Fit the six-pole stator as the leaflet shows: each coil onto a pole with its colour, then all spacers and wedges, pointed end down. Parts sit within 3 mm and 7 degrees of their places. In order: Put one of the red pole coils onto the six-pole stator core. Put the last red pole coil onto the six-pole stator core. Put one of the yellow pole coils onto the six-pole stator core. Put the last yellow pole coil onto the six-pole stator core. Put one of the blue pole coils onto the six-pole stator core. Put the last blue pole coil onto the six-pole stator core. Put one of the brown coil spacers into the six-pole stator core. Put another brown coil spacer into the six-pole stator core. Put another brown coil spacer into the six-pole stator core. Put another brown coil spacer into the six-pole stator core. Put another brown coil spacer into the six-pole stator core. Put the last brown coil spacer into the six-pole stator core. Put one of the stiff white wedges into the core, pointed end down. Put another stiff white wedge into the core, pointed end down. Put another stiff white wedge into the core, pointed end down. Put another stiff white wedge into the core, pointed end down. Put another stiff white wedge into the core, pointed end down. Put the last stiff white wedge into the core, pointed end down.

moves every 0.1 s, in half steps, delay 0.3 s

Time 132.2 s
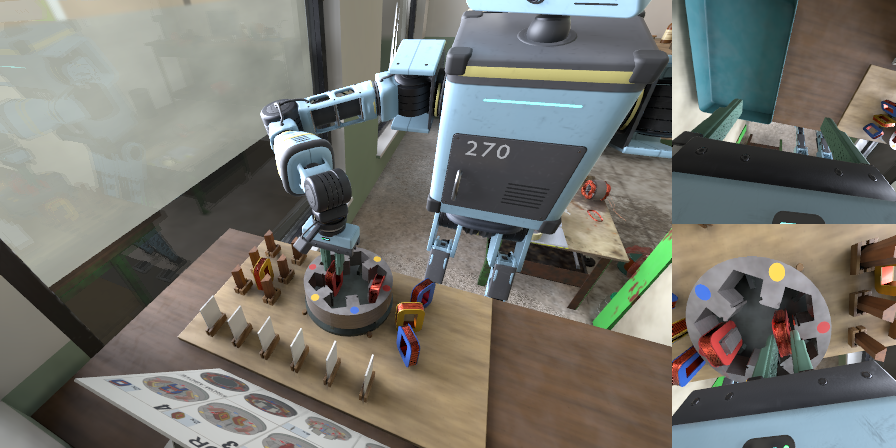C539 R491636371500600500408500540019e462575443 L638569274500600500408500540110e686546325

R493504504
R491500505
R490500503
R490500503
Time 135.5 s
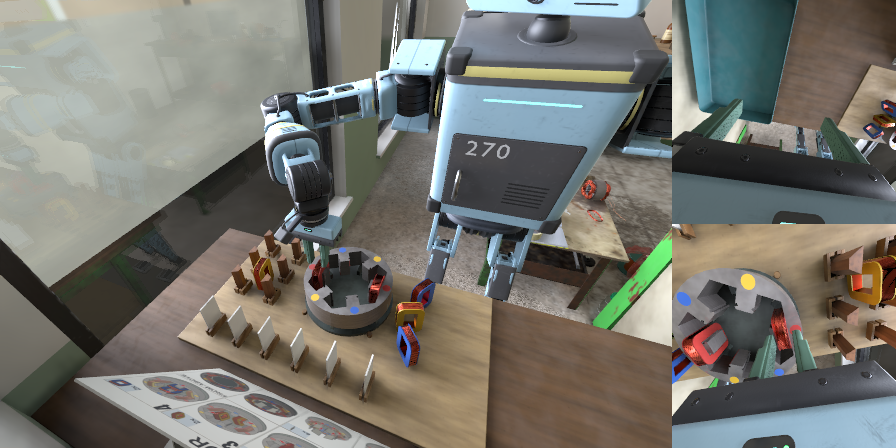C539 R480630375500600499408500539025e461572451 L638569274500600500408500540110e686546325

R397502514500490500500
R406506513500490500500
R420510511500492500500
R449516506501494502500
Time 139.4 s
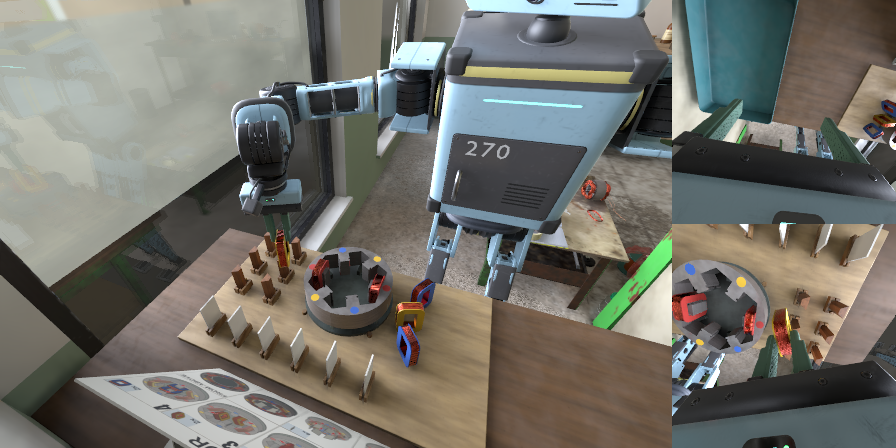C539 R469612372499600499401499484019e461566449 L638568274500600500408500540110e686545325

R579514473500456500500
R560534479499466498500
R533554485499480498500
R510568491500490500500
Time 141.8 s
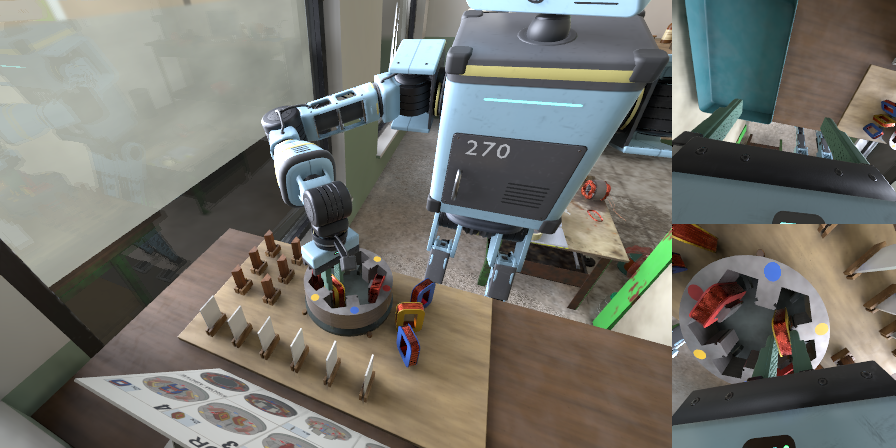C539 R491637362500600499420500440019e464577434 L638569274500600500408500540110e686546325

R491500492
R492498494
R492498494
R491498492
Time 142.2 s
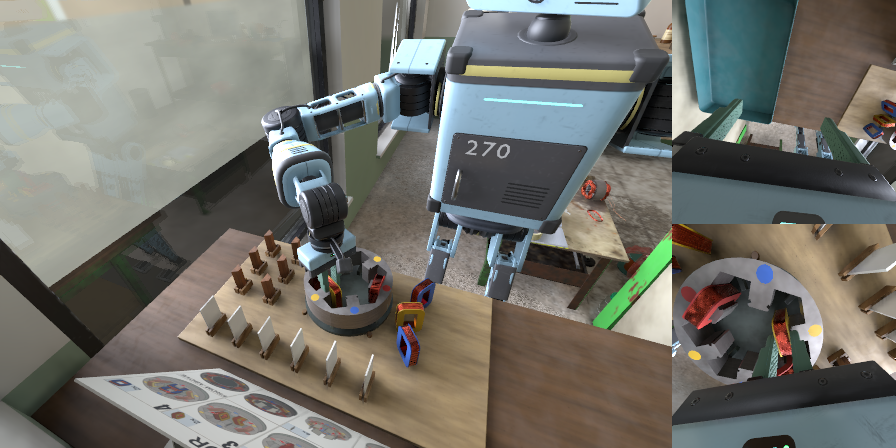C539 R489637360500600499420500440019e464577434 L638569274500600500408500540110e686546325

R491498492
R492498494
R492500494
R492500494
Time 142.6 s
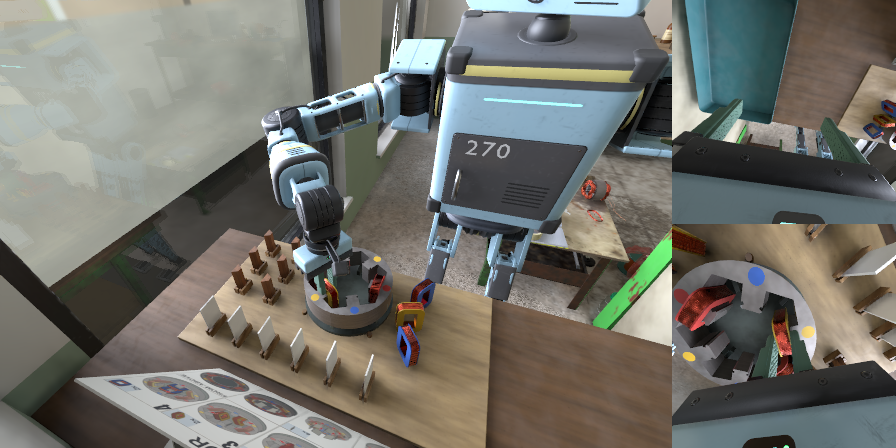C539 R487637359500600499420500440019e465577433 L638569274500600500408500540110e686546325

R492500496
R495500497
hold
hold
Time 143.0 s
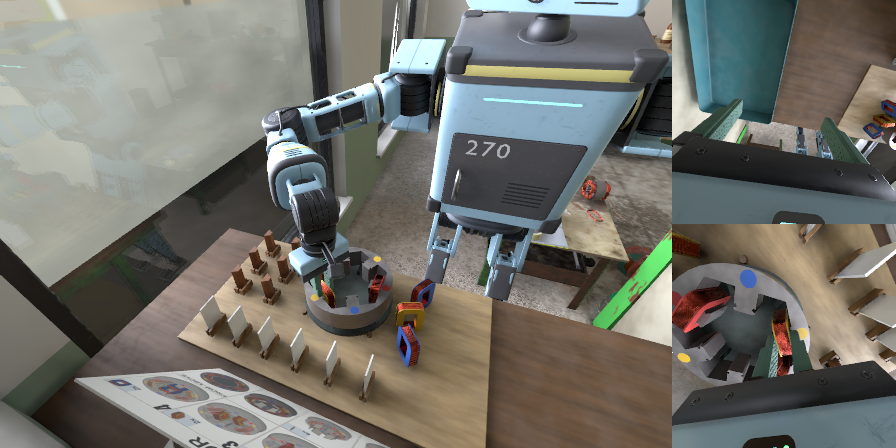C539 R485637358500600500420500440019e465577432 L638569274500600500408500540110e686546325

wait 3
R500500500500500500510
R500500500500500500506
hold
hold
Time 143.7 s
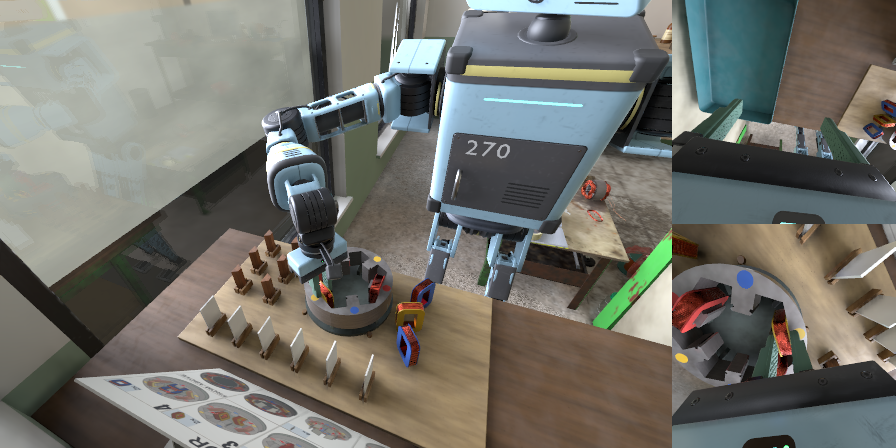C539 R485637358500600499420500440021e465577432 L638569274500600500408500540110e686546325

hold
hold
R500482500
R502464499500498500500
R515456495500490500500
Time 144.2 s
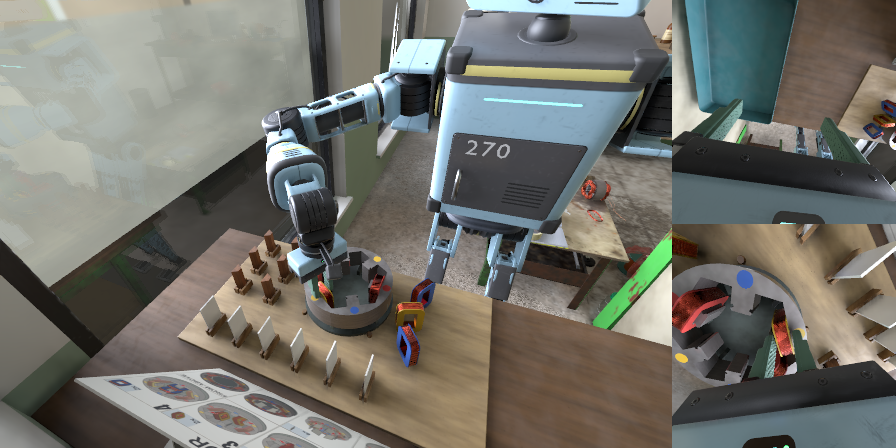C539 R485637358500600499420500440025e465577432 L638569274500600500408500540110e686546325

R535464491500480500500
R564478482500466500500
R587494477500452500500
R601500474500444500500
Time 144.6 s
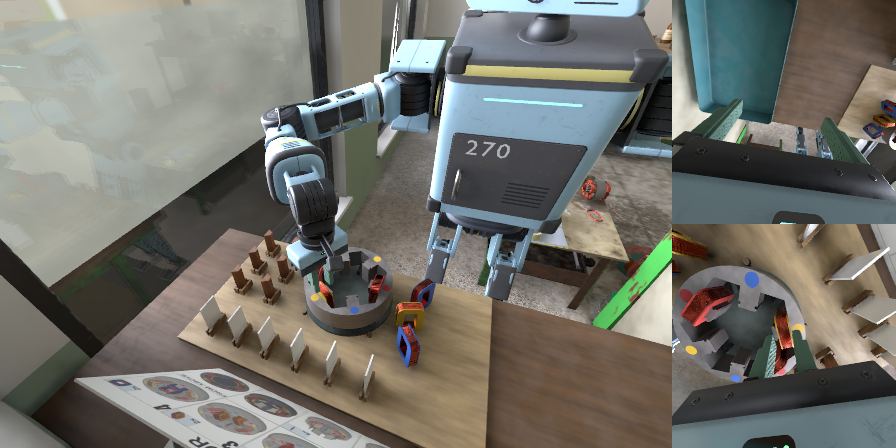C539 R487630357500600499423500436025e465575431 L638568274500600500408500540110e686546325

R605500473500440500503e527502433
R605502473500440500500
R601502474500444500500
R587504477500450500500
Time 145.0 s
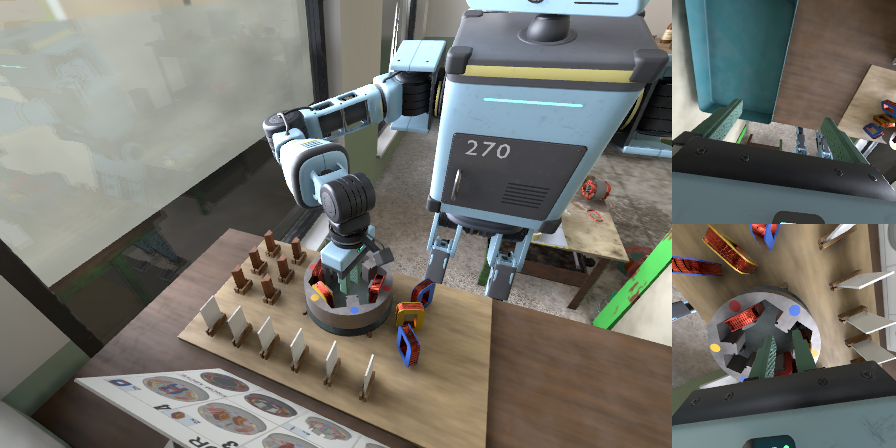C539 R506629352500600499451499413025e469576418 L638569274500600500408500540110e686546325

R572508481500460500503
R547516489500474500503
R522520495500488500500
R506514498499496498500
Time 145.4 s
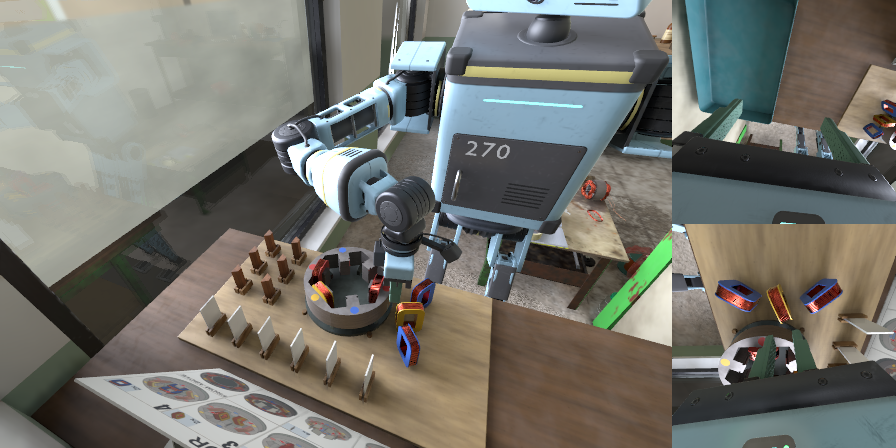C539 R526629347500600499489499401028e477577405 L638569274500600500408500540110e686546325

hold
R500500500
hold
hold
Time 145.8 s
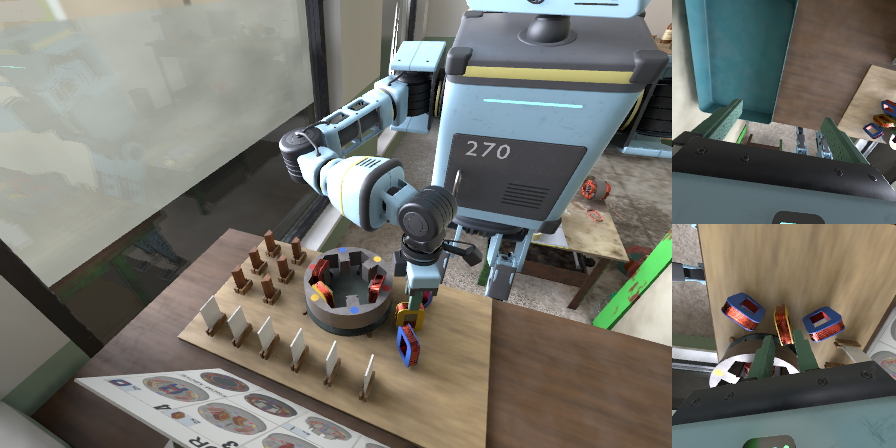C539 R531632346500600499498499400028e479579403 L638569274500600500408500540110e686546325

hold
R500514500
R500528500
R502532499
R502526499
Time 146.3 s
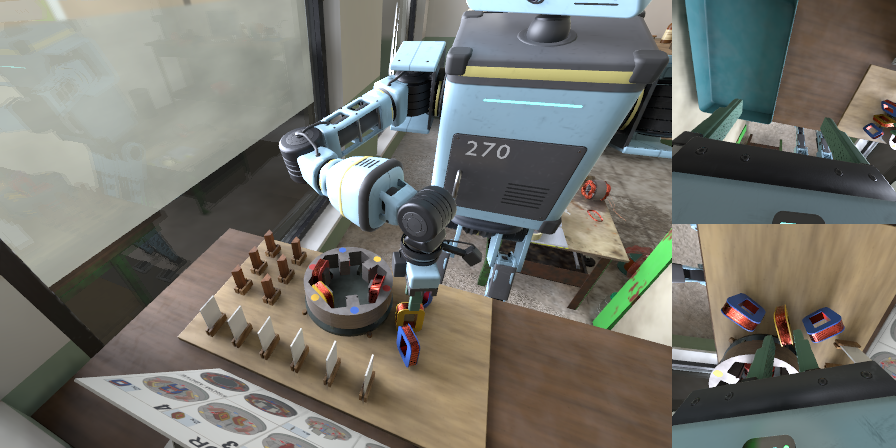C539 R531633346501600499497499400028e479579403 L638569274500600500408500540110e686546325

R500516500
hold
hold
R500500500501500502482
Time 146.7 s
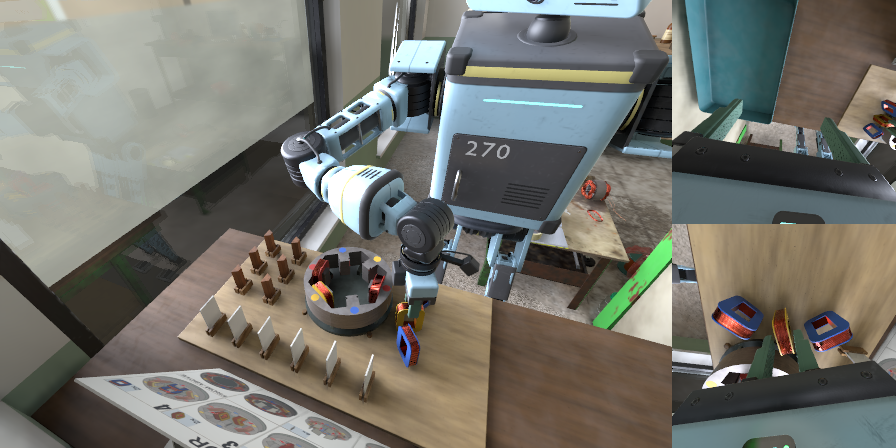C539 R531639345501600499497499400028e480582404 L638569274500600500408500540110e686546325

hold
hold
hold
hold
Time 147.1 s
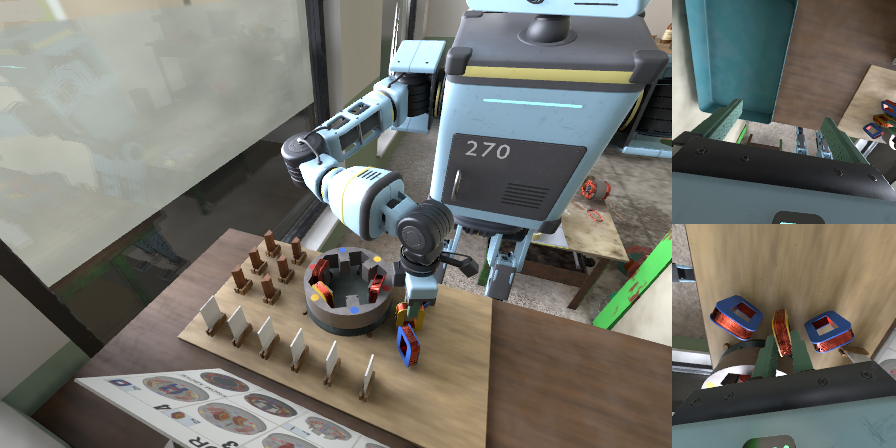C539 R531639345500600500497500400019e480582403 L638569274500600500408500540110e686546325

hold
R500484500
R500464500
R499436498
R500416500
R497406503500502500500
R490414509500508500500
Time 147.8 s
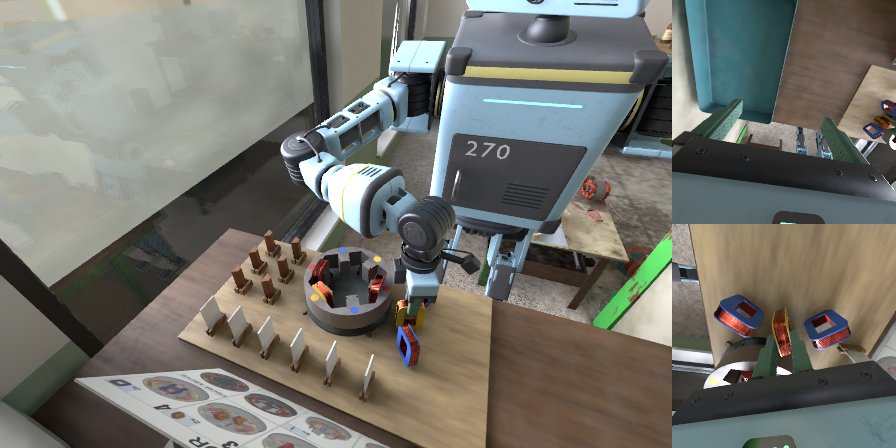C539 R531634345500600500498500400019e479579403 L638569274500600500408500540110e686546325

R474436525500526500500
R457460543500544500500
R439482559500558500500e455486571
R431492568500566500500
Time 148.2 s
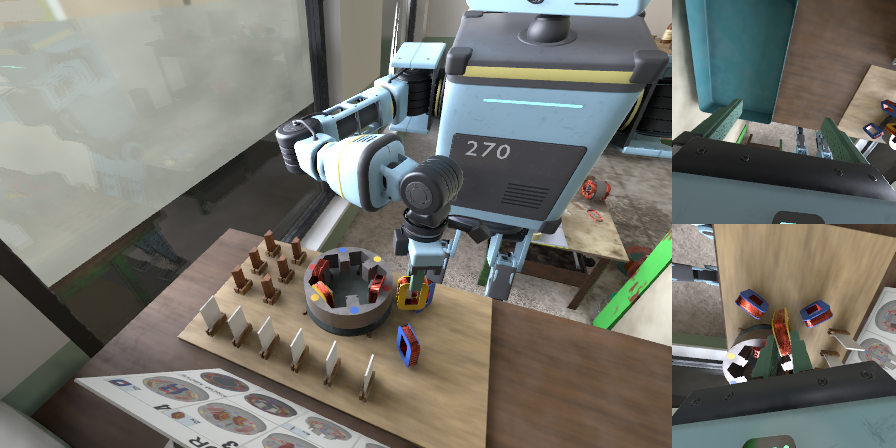C539 R529616347500600499493499400019e476571404 L638569274500600500408500540110e686546325

R428498571500570500500
R432504570502566499500
R445516557502556499500
R460534544500544500500
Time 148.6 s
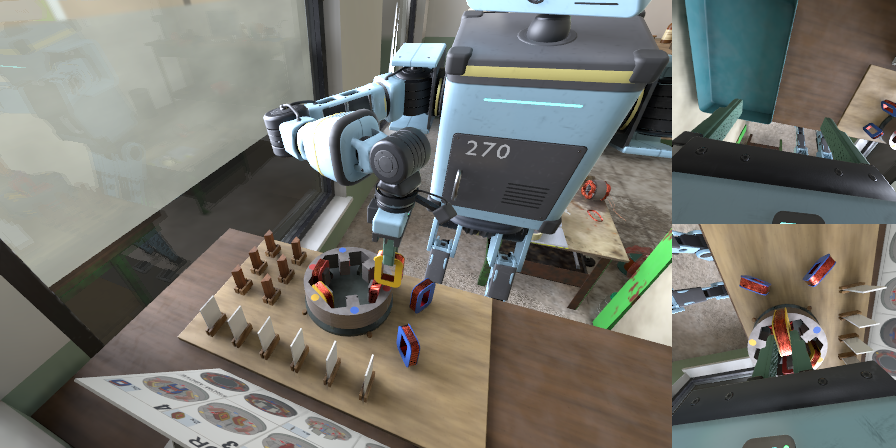C539 R516612360500600499450499413019e467569422 L638568274500600500408500540110e686546325

R480554529500526500500
R495568516500510500500
R502572508
R503568503
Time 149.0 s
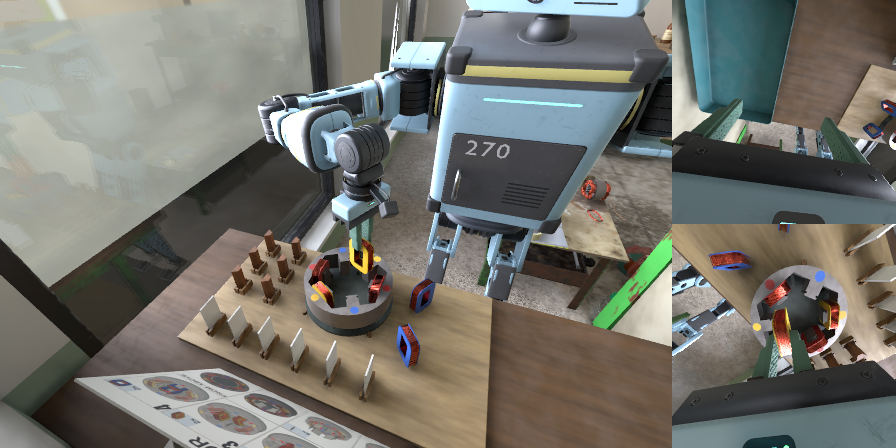C539 R505618371500600499421500438019e463571436 L638569274500600500408500540110e686546325

R503552503500500500500
R503532503
R503514501
hold
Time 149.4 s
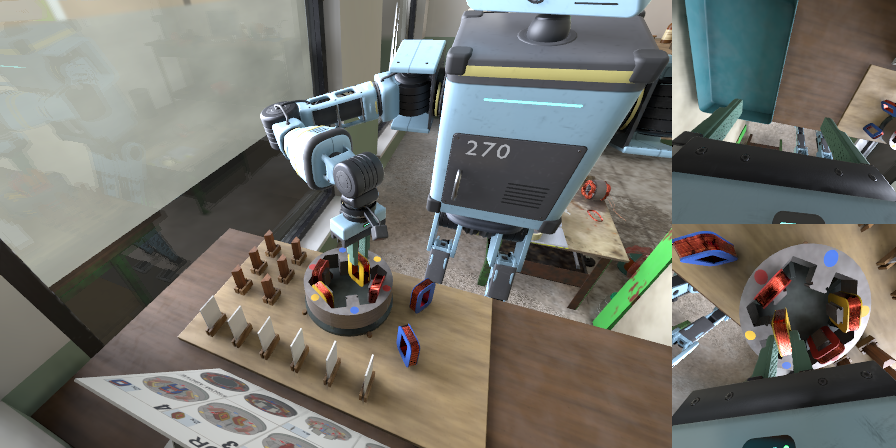C539 R506633373500600500420500440019e463577438 L638569274500600500408500540110e686546325

hold
hold
hold
hold
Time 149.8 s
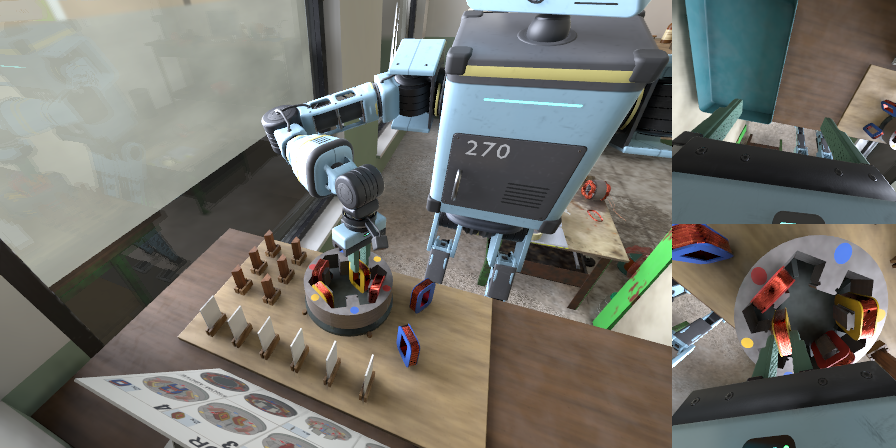C539 R506636373500600500420500440019e464578438 L638569274500600500408500540110e686546325

hold
R500500500
R503504501
R505506503500502500500
R508504504e498496501
R508502506e498494501
R506500506
R506500506
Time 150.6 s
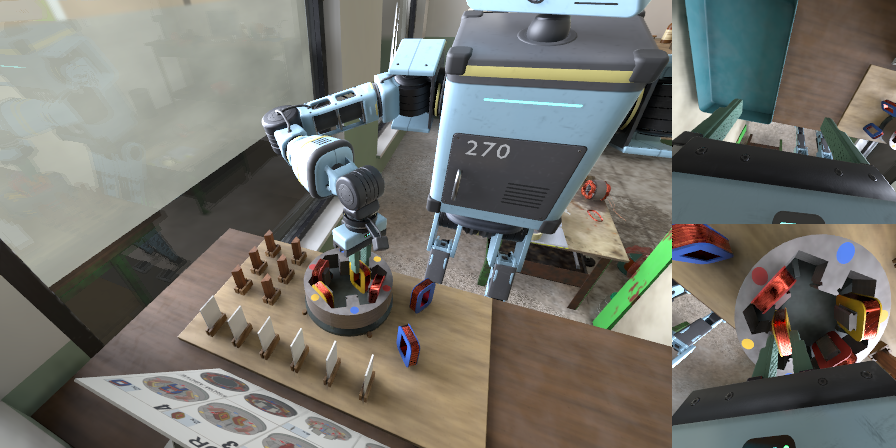C539 R507637374500600499420500441019e464578438 L638569274500600500408500540110e686546325

R508500506
R511500507
R511500507
R508500506
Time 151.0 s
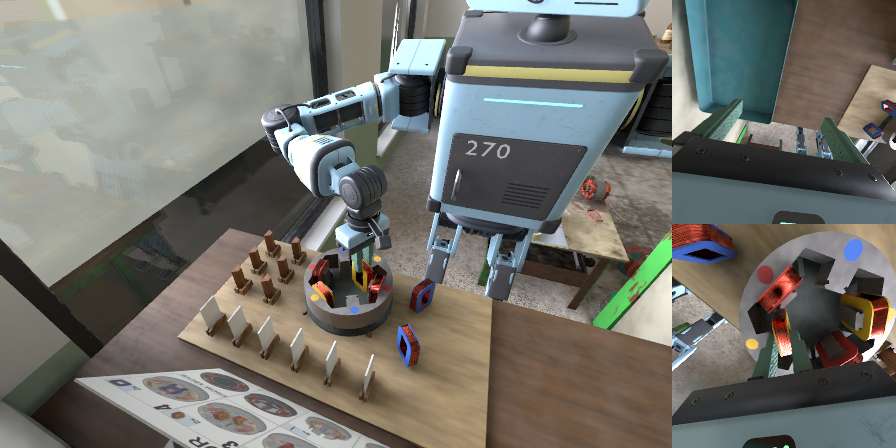C539 R508637375500600499419500441019e464577438 L638569274500600500408500540110e686546325

R508500506
R509500508
R509500508
R508500506
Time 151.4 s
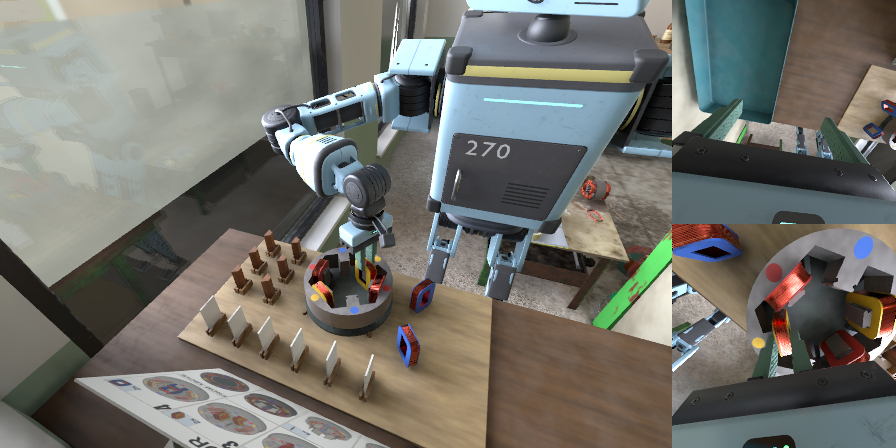C539 R510637376500600499419500441019e464578438 L638569274500600500408500540110e686546325

R508502506
R508502506
R508502506
R506502505
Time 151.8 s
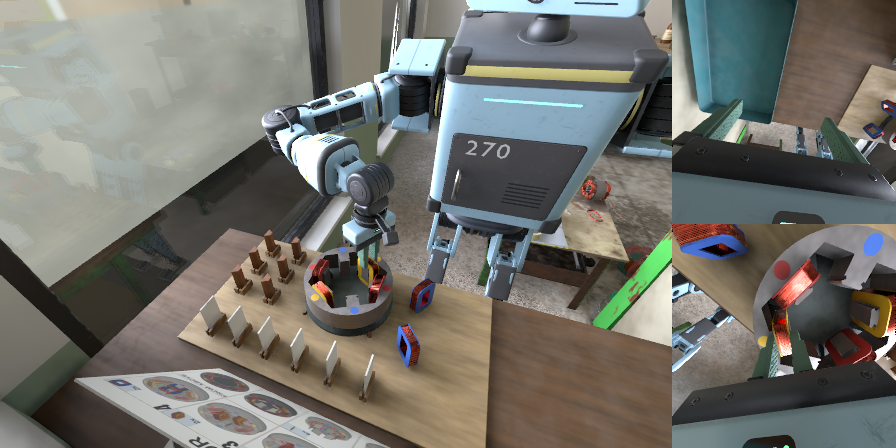C539 R512637377500600499419500441019e464578438 L638569274500600500408500540110e686546325

hold
hold
hold
hold
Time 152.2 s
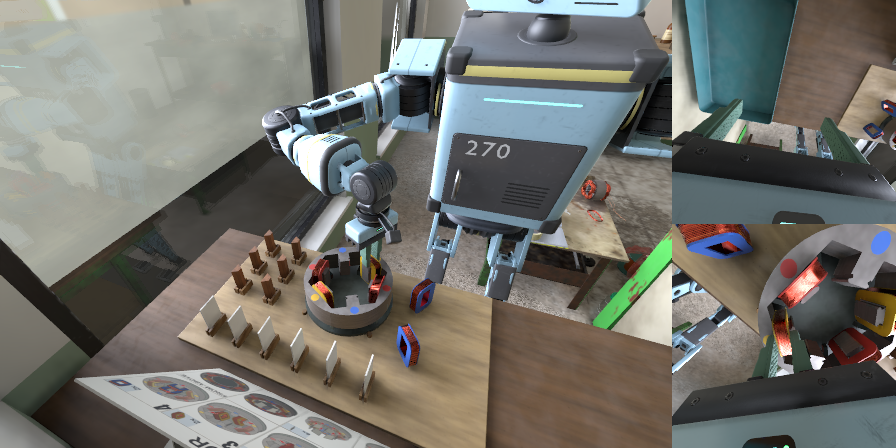C539 R513637378500600499419499441019e464578438 L638569274500600500408500540110e686546325

hold
R501500502499500498510
R501500502499500498506
hold
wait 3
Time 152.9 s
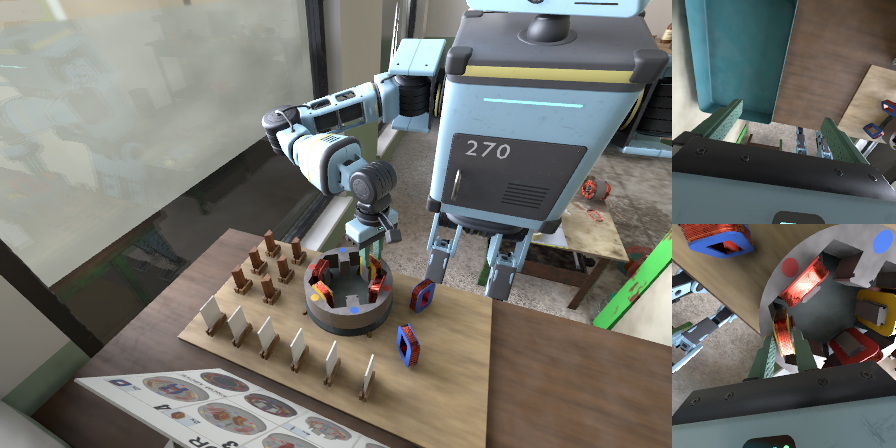C539 R513637379500600499420500441025e464578438 L638569274500600500408500540110e686546325

R500482500
R501464496
R506458479500504500500
R513464460500508500500
R520478431501516502500
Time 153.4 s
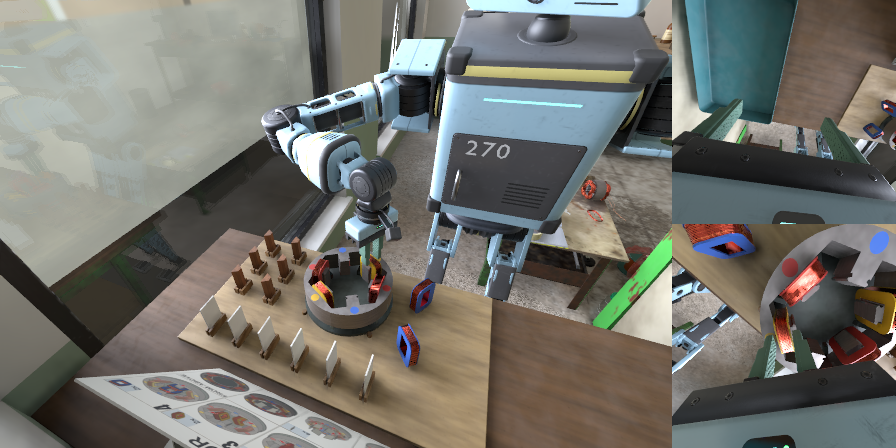C539 R513633378501600499419500441025e463577438 L638569274500600500408500540110e686546325

R525494408501520502500
R530502396500522500500
R529502392500524500503e544502406
R529502392500524500500
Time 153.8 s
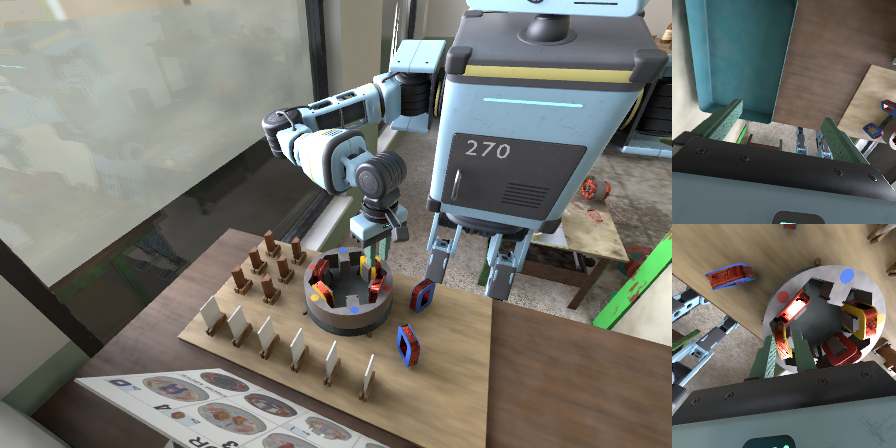C539 R517628365500600499414500449025e467577424 L638569274500600500408500540110e686546325

R530502396498524501500
R527504405498522501500
R521508420498518501500
R513516448498512501500
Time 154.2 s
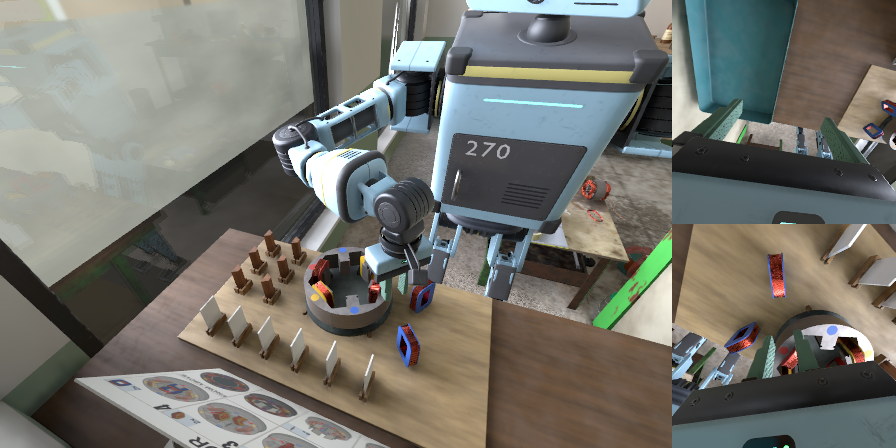C539 R524629342501600500406501466028e478578404 L638569274500600500408500540110e686546325

R507520475
R502516493
R499506498
hold
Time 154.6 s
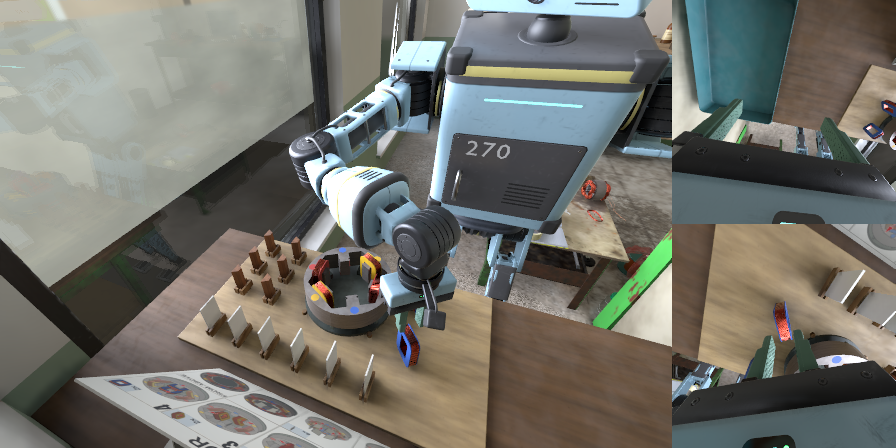C539 R527632330500600500403500475028e486579395 L638569274500600500408500540110e686546325

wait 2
R500508500
R500516500
R500524500
R502526499
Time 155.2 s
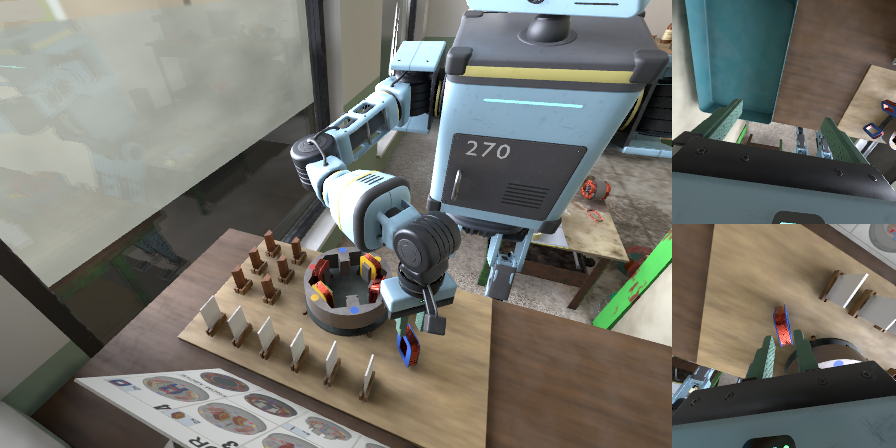C539 R527633330500600499403500474028e486580395 L638569274500600500408500540110e686546325

R502522499
R499516498
hold
R500504500
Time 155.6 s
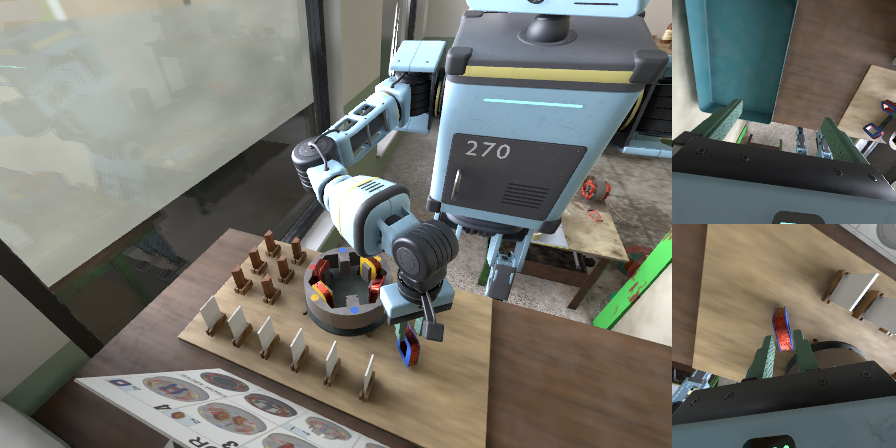C539 R527638330500600500403500474028e487582395 L638569274500600500408500540110e686546325

hold
R500500500500500500482
hold
hold
hold
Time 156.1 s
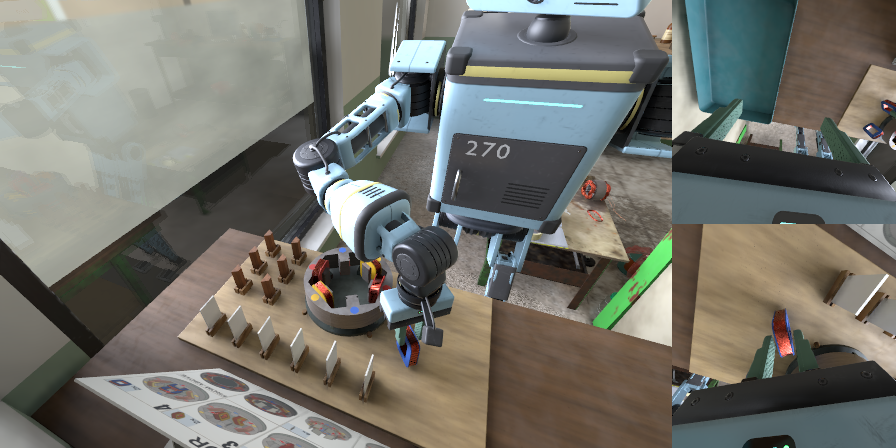C539 R527639329500600499403500474028e487583395 L638569274500600500408500540110e686546325

hold
hold
R500482500
R500462500
R500432500
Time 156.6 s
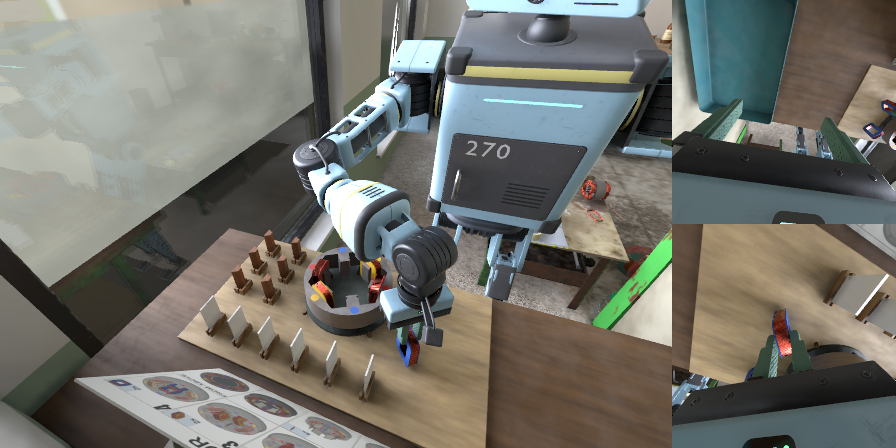C539 R527639329500600499403500474019e487583396 L638569274500600500408500540110e686546325

R500412500500498500500
R497406505500492500500
R491414511500484500500
R476438529500464500500
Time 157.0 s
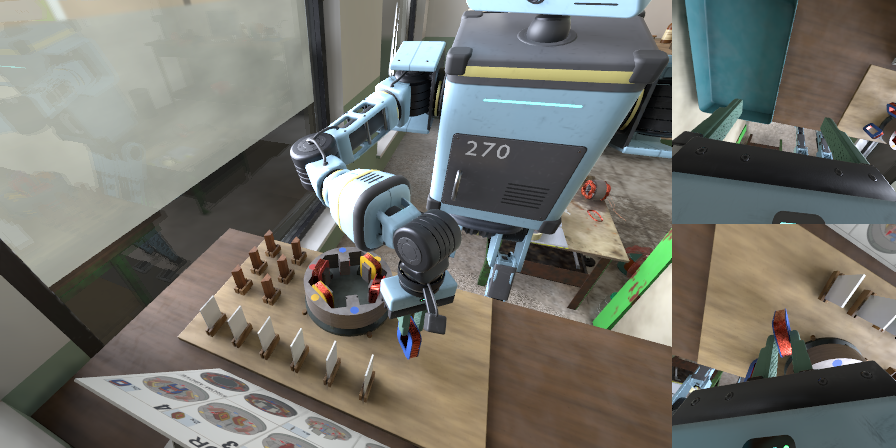C539 R527626329500600499403500474019e486577395 L638568274500600500408500540110e686546325

R460462544500444500500
R453484557502430499500
R450494560502426499500
R450500560500424500500
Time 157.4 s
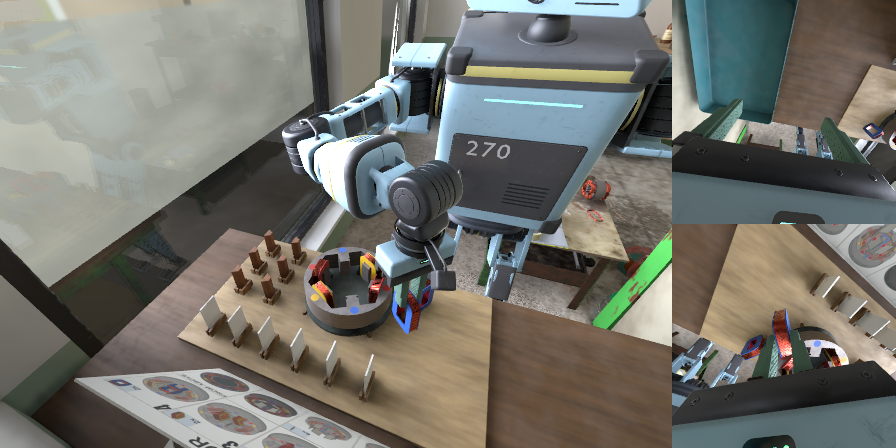C539 R522613335500600499413499450019e480570400 L638569274500600500408500540110e686546325

R451500558500424500500
R451498558502424499500
R451502558502426499500
R454514554500430500500
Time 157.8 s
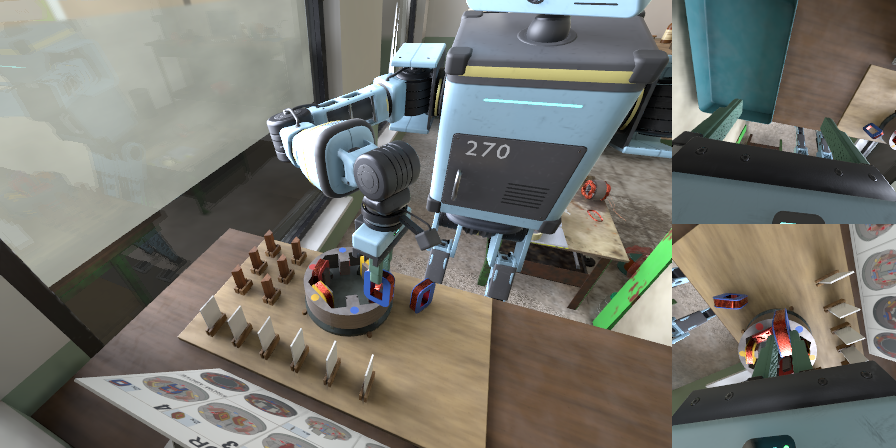C539 R511612348500600499453499412019e471570413 L638569274500600500408500540110e686546325

R461530544500440500500
R475550527503460501500
R488568508503482501500e497518516
R497574497500494500500
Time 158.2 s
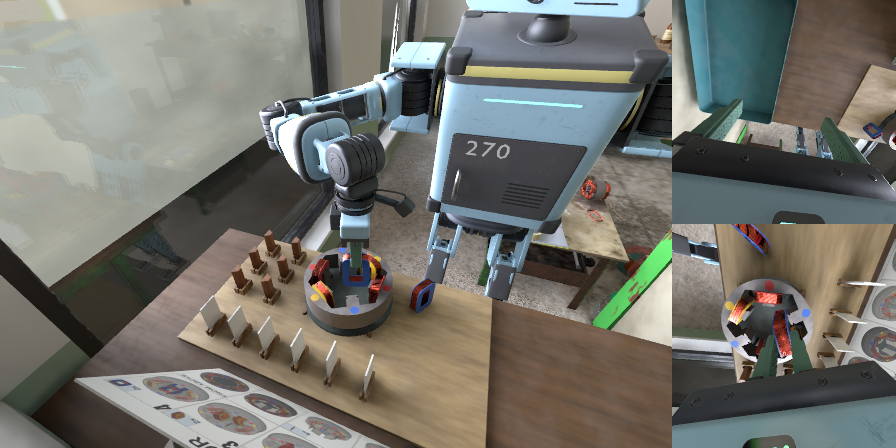C539 R502616359500600499503499400019e465571427 L638569274500600500408500540110e686546325

R500572494
R503554495
R501534497
R499516498
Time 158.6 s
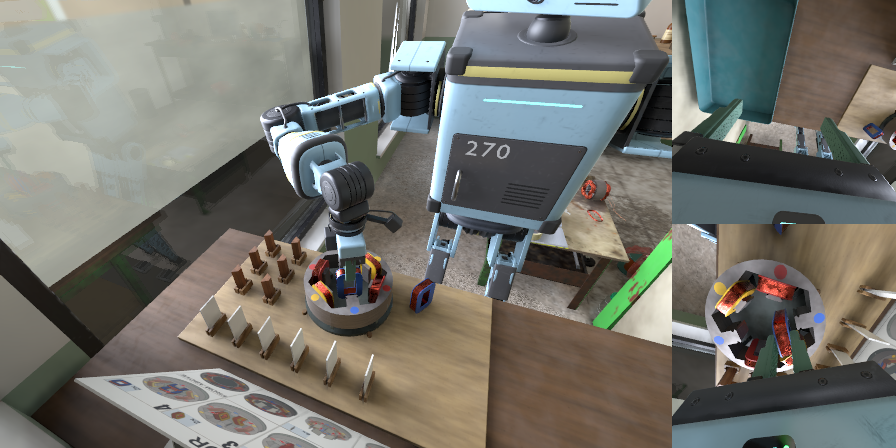C539 R500631360500600500511500401019e465576429 L638569274500600500408500540110e686546325

hold
hold
hold
hold
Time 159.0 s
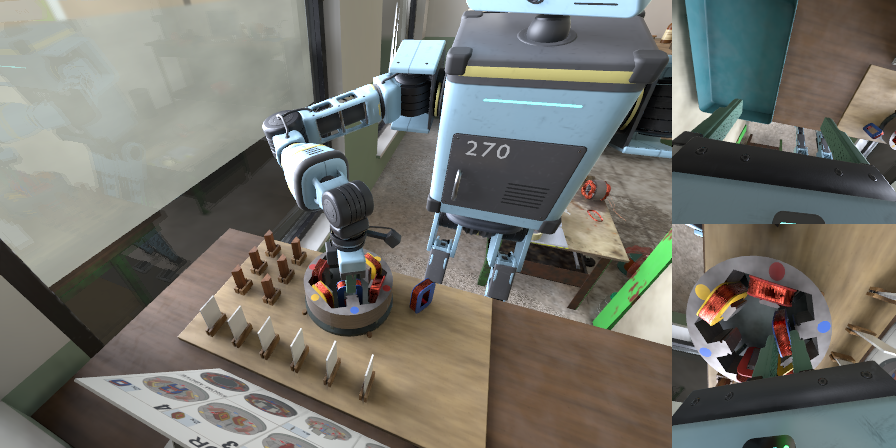C539 R500636359500600499511499401019e466578429 L638569274500600500408500540110e686546325

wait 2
R502500499500498500500
R503504497
R503506495
R502504493498500501500
R501502491
R501500491
